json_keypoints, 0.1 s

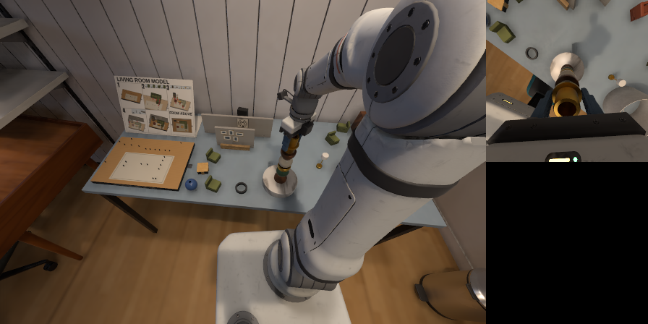R 424 -49 278, 0 0 -100, 59 -81 0, 55. Base. Camera -3 146 752, 60 -3 -80, -6 -100 0
{"arm": {"points": [423.6, -49.9, 397.6, 402.1, -19.1, 277.7, 446.0, -79.7, 277.6]}, "base": [0.0, 0.0, 0.000]}

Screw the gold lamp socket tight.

{"arm": {"points": [423.6, -49.8, 397.7, 418.4, -16.5, 277.7, 430.0, -82.5, 277.7]}, "base": [0.2, 0.0, 0.000]}
